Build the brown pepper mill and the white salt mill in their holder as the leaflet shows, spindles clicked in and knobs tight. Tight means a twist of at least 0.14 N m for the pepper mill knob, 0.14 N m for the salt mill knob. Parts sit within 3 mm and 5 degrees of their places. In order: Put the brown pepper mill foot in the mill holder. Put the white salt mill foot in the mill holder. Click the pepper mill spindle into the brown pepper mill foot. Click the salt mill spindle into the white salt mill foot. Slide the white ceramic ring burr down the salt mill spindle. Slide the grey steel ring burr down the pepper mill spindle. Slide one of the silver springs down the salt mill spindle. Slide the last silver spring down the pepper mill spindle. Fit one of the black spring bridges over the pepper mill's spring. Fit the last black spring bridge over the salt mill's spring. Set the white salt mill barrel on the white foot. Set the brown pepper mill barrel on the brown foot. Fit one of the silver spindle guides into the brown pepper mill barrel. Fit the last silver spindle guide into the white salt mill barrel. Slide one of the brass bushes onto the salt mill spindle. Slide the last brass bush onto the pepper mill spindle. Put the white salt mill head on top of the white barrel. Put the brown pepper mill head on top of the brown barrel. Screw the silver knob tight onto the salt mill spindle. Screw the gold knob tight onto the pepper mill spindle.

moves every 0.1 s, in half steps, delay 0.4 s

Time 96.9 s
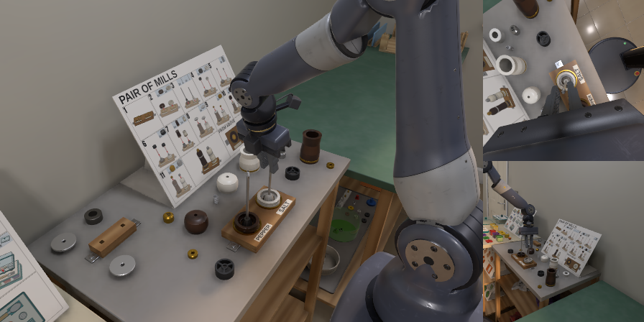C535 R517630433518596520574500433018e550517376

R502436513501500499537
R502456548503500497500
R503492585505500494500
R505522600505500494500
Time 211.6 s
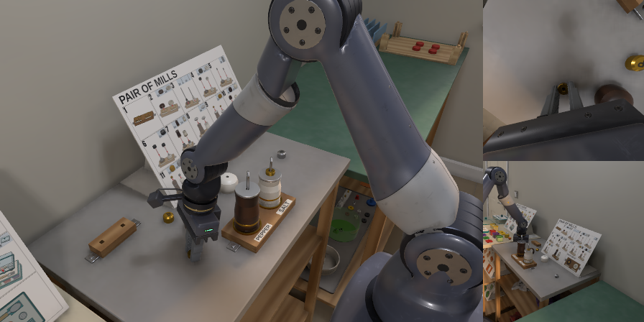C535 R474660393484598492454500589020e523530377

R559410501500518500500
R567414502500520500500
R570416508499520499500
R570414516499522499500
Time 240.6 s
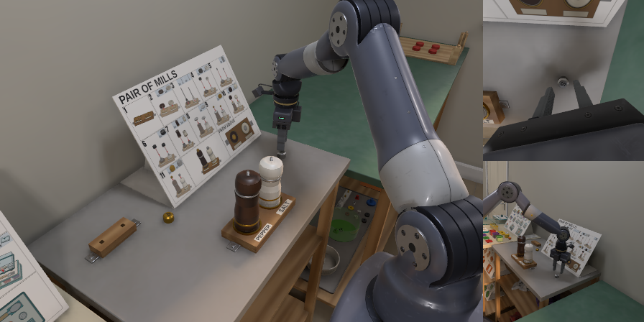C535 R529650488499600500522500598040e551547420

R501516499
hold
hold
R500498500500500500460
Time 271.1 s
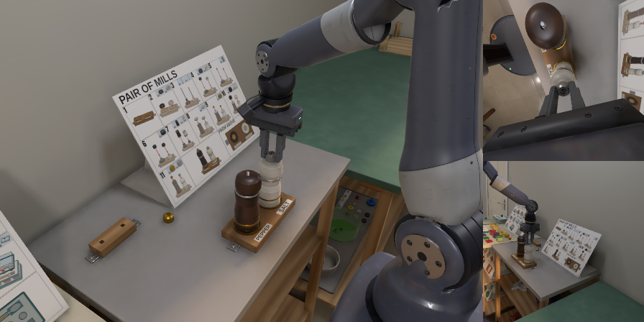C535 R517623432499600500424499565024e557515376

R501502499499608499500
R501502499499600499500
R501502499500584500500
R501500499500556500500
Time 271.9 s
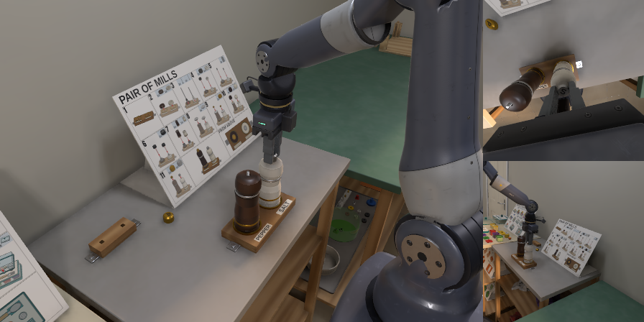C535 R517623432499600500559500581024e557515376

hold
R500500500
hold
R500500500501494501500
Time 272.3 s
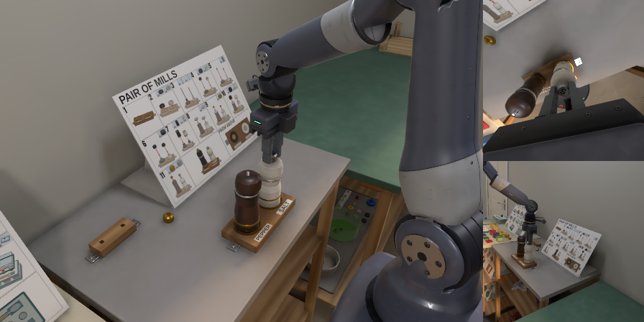C535 R517623432499600500564500577025e557515376

R500500500501470501500
R501498499500444500500
R501498501500418500500
R501498501500402500500
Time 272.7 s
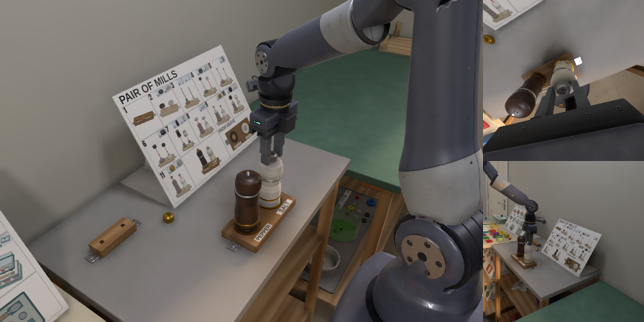C535 R517623432500600500564500577035e557515376

R501500499500396500500
R501500499500392500500
R500500500499392501500
R500500500499394501500
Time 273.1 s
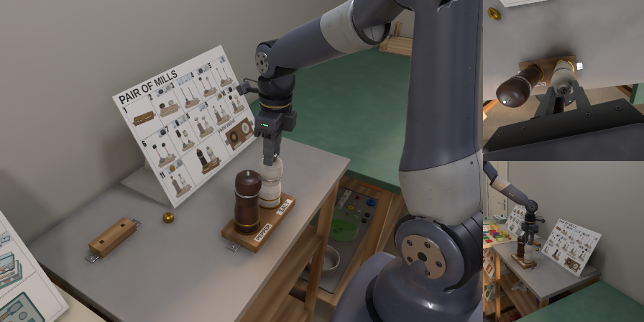C535 R517623432500600500521500598035e557515376

R501500499500394500500
R503498500500394500500
R501498501500394500500
R500500500500394500500
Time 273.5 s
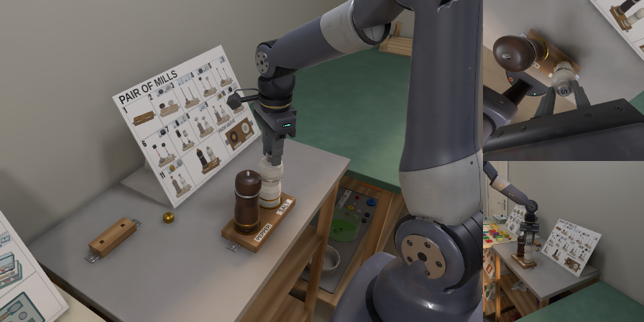C535 R517623432500600500445500583035e557515376

R501500499500394500500
R501500499500394500500
R500498500500394500500
R500500500499394501500
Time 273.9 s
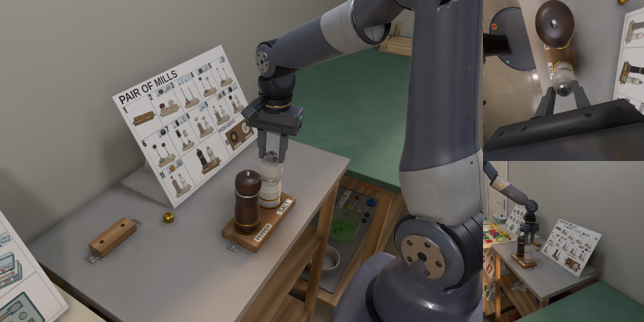C535 R517623432500600500402500519035e557515376

R501500499499394501500
R503500500500394500500
R500498500500394500500
R500498500500392500500
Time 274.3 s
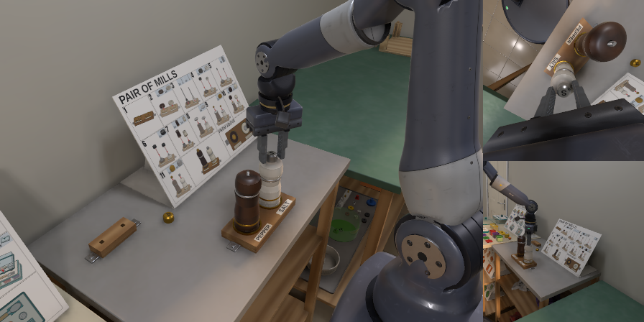C535 R517623432500600500418500442035e557515376

R500500500500392500500
R501500499500394500500
R501500499500394500500
R503498500501394501500
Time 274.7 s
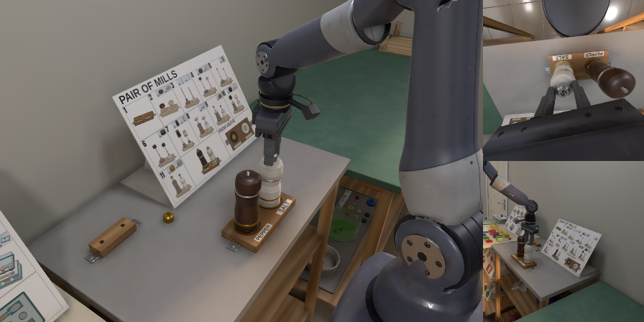C535 R517623432500600500474500403035e557515376

R501498501500394503500
R500500500500394500500
R500500500500394500500
R501500499500396500500
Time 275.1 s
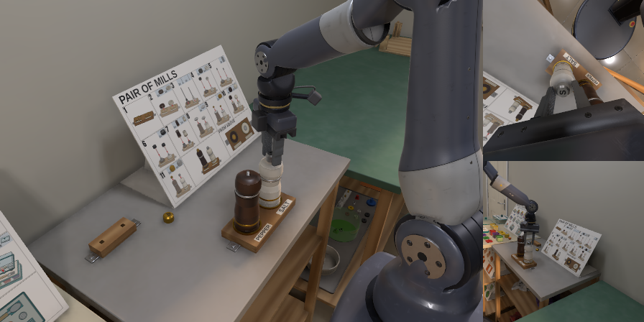C535 R517624432500600500559500420035e557515376

R503498500500408500500
R500498500500428500500
R500500500500458500500
hold
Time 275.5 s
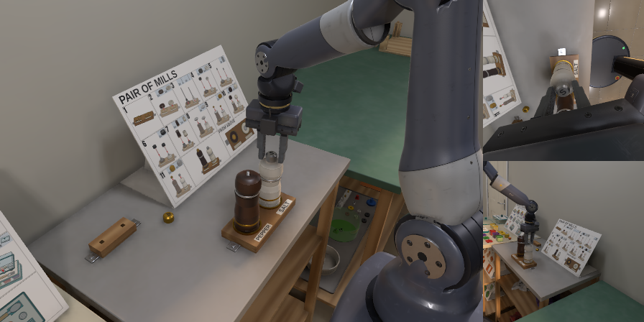C535 R517623432500600500597500476035e557515376

hold
R501498499500500500465
hold
hold
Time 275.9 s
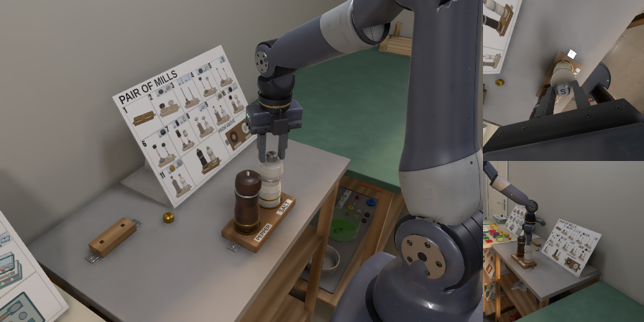C535 R517623432500600500596500529035e557515376

R501500501
R501500501500506500500
R501500501500528500500
R501500501500556500500
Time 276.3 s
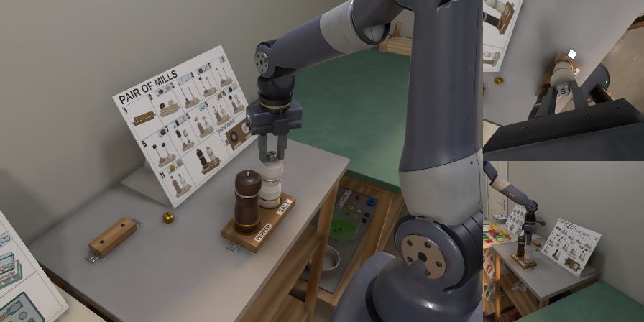C535 R517623432500600500595500530024e557515376

R501500501500580500500
R501500501500596500500
R503500500500604500500
R503500500501604499500
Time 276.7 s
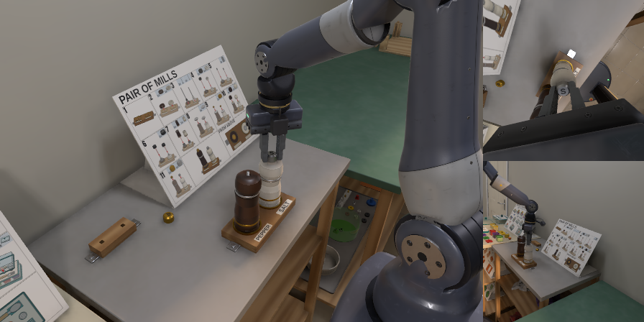C535 R517623432500600500599500516024e557515376

R503500500501604499500
R504500501500602500500
R504500501500604500500
R506500500501606499500
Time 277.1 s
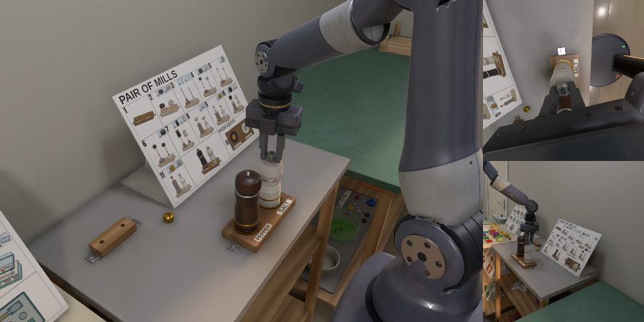C535 R517623432499600500585500447024e557515376

R504500498500604497500
R504500498499604499500
R504500498499604499500
R506500497499604499500
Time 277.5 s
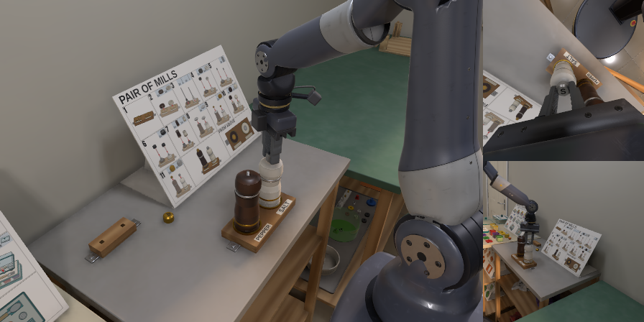C535 R517623432499600500525500403024e557515376

R506500497500602500500
R506500497500604500500
R504500496499606499500
R504500496499604499500
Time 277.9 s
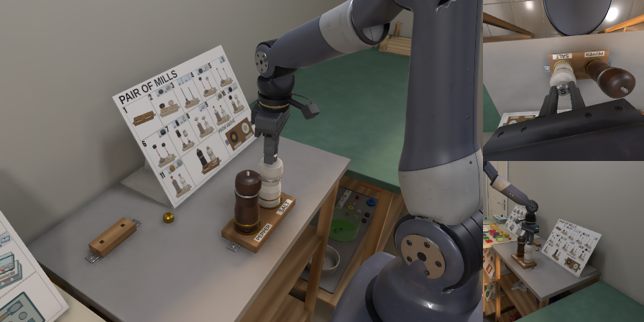C535 R517623432500600500450500414024e557515376

R504500496499604499500
R504500496499604499500
R503500494499604499500
R501500496499604499500
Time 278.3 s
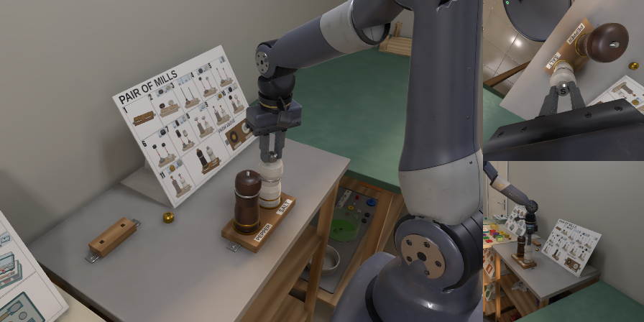C535 R517624433499600501404500474024e557515376

R501500496499606499500
R503500497500604500500
R503500497500590500500
R503500497500572500500
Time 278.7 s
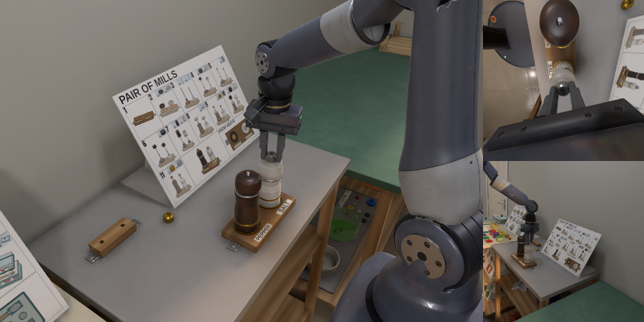C535 R517624433500600501408499539024e557515376

R503500497499544499500
hold
hold
hold
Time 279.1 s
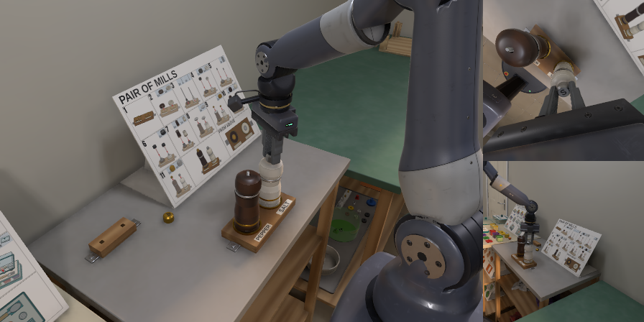C535 R517624432500600500463499593024e557515376

R503500497500500500513
hold
hold
hold
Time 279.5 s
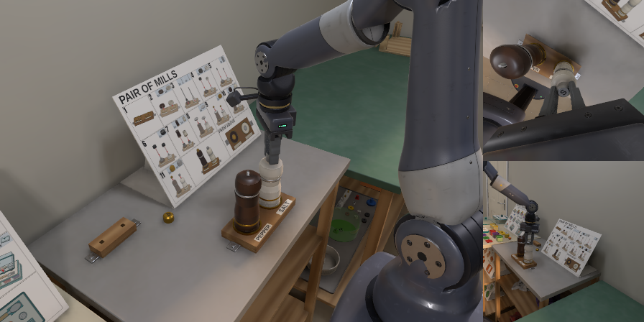C535 R517624432500600500475500597024e557515376

R501494501
R501482501
R490468499500496500500
R473456494500488500500
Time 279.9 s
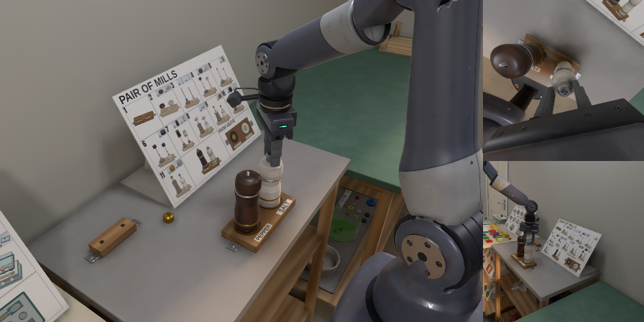C535 R517624432500600500475500597037e557515376

R452468490500478500503
R432498485500470500500
R419524484500464500500
R415536483500462500500
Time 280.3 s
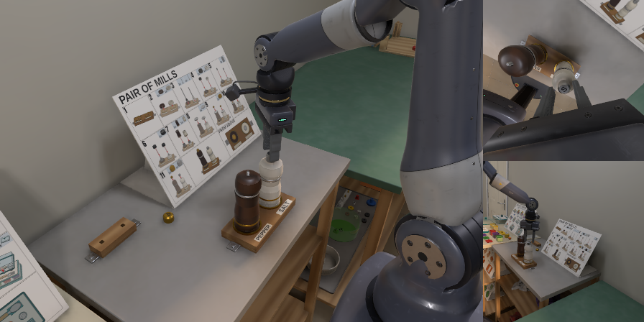C535 R515618432500600500471500596037e558515374

R416540484499462501500
R416542484499462501500
R416540484499462501500
R416540482501462501500
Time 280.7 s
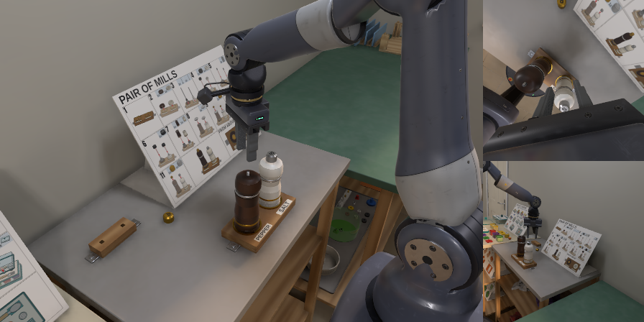C535 R498620428500600500449500586040e549518377

R417540483501462501500
R417540483499462501500
R419550484499464501500
R426564486500468503500
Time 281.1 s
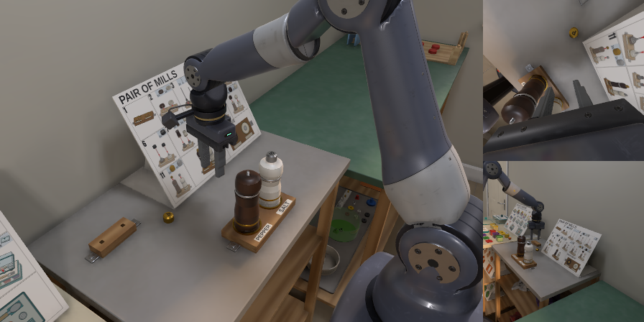C535 R482628425500600500429500570040e538523380

R444566489501474501500
R470560494501486501500
R489540498499494501500
R497516500
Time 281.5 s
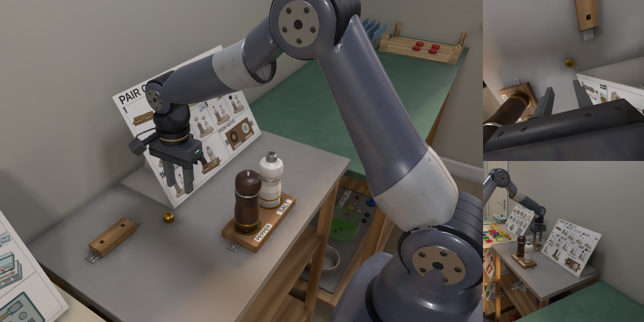C535 R464639422500600500412500548040e525532383

R503502500
hold
hold
R501498501
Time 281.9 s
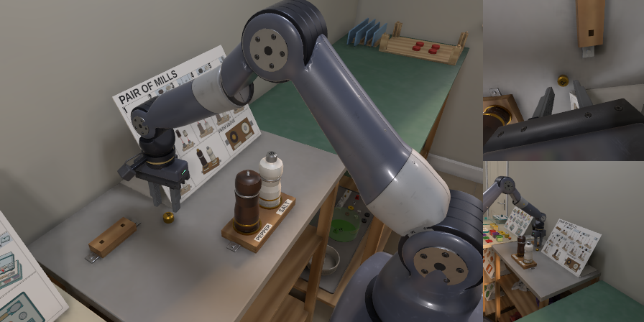C535 R457650421500600500408500538040e515542386

R501500501
R503510500
R501524499
R501534499
R501536499
R503526500501500501500
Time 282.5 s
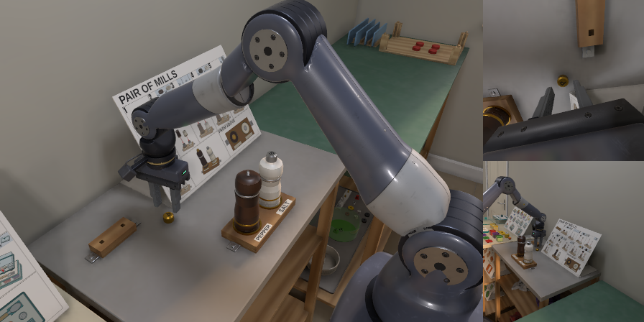C535 R457651421500600500408500539040e515542386

R503514500
hold
hold
R501498499500500500460
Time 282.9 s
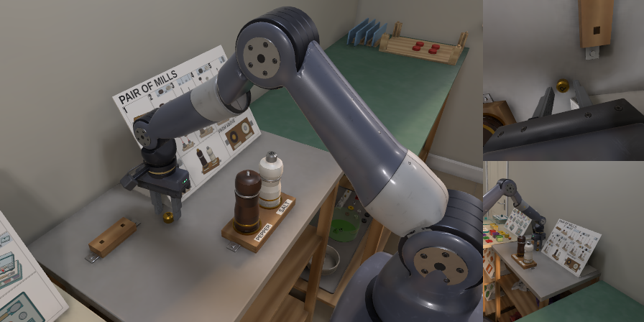C535 R457657421500600500408500539040e513545387

hold
hold
hold
hold
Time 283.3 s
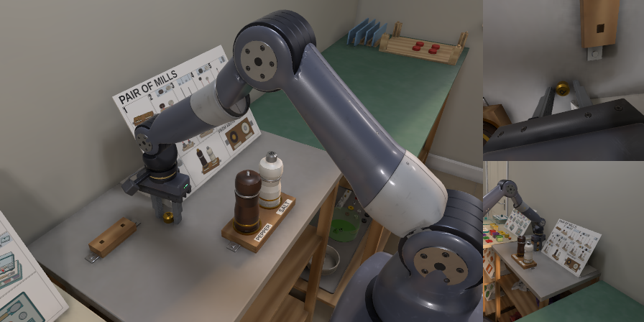C535 R457659421500600500408500539040e512546387

R503498500
hold
hold
R504476498500496500500
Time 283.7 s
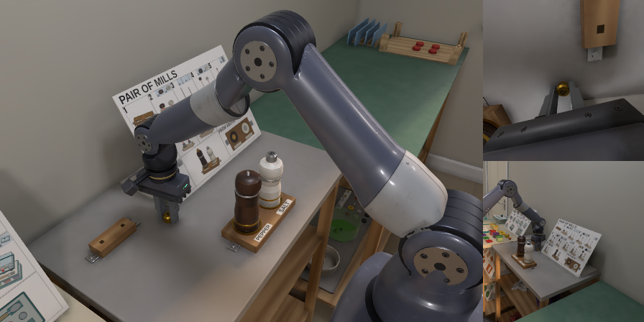C535 R457660420500600500408500539024e512546387

R508448500500488500500
R520422496500466500500
R534408493500442500500
R542404490500424500500
R546412489499416499500
R548414490499410499500
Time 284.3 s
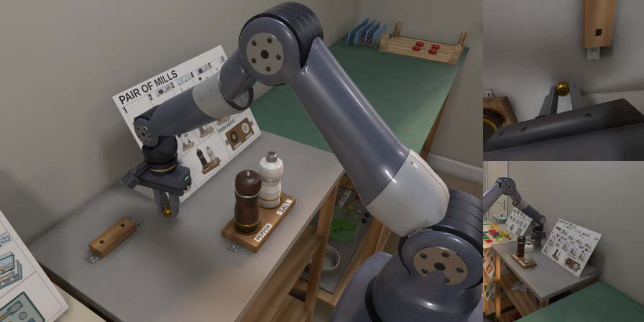C535 R459650420500600500404500527024e517540385

R548416490499410499500
R551420490500410500500
R549432488500410500500
R549446488500408500500
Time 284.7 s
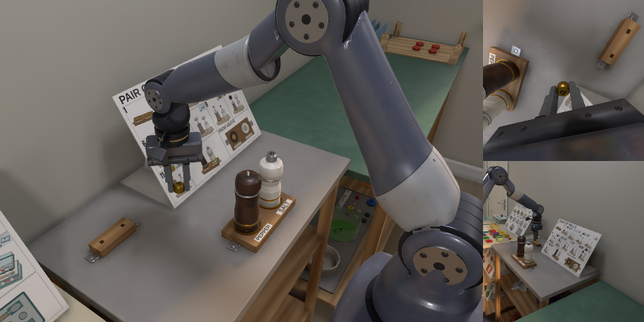C535 R468631418499600500406500467024e529527379

R548460490500410497500
R546476491500412497500
R546486491500410500500
R548494490500410500500
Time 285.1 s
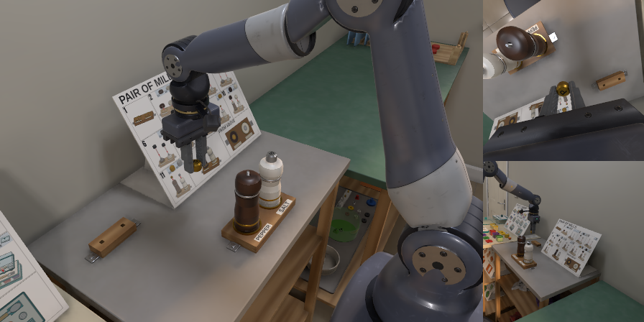C535 R477617416499600500441500419024e539521374

R549498488500408500500
R548500490500410500500
R546498491500414500500
R538498492500430500500
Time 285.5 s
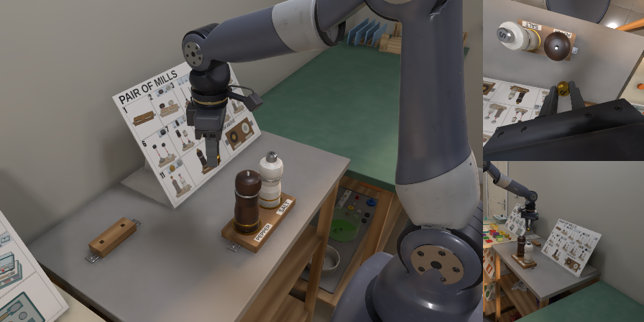C535 R487612414499600500504500400024e548516370

R528498493499448499500
R514500497499472499500
hold
hold
